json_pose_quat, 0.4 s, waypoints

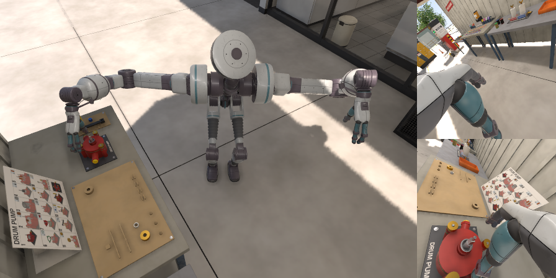R 431 -836 125, 5 -1 -100, 100 -5 5, 119, tips 21 -14 152, 33 126 155, 9 127 154. L 508 568 259, 0 0 -100, -100 0 0, 119, tips 21 14 152, 30 -130 154, 6 -130 154. Base. Camera 1401 -153 1230, -66 1 -75, 2 100 0
{"right": {"position": [0.431, -0.836, 0.125], "rotation": [0.019, 0.726, 0.688, 0.014], "gripper": 0.119, "thumb": [0.021, -0.014, 0.152], "index": [0.033, 0.126, 0.155], "middle": [0.009, 0.127, 0.154]}, "left": {"position": [0.508, 0.568, 0.259], "rotation": [0.000, -0.707, 0.707, 0.000], "gripper": 0.119, "thumb": [0.021, 0.014, 0.152], "index": [0.030, -0.130, 0.154], "middle": [0.006, -0.130, 0.154]}, "base": [0.000, 0.000, 0.000]}

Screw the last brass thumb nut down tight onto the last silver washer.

{"right": {"position": [0.433, -0.838, 0.125], "rotation": [0.018, 0.706, 0.708, 0.015], "gripper": 0.102, "thumb": [0.021, -0.003, 0.153], "index": [0.034, 0.117, 0.155], "middle": [0.009, 0.115, 0.154]}}
